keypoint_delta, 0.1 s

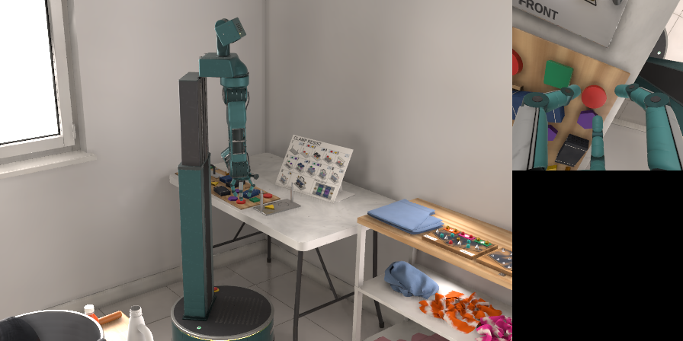R -77 1234 3253, 0 100 0, -90 0 -44, 61, tips 0 -39 153, 34 19 152, -33 19 152. Base. Camera 1288, 0 32 95, 100 0 0

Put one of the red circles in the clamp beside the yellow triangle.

R498502505497500514503500487t500500500i500500500m500500500 B500500500
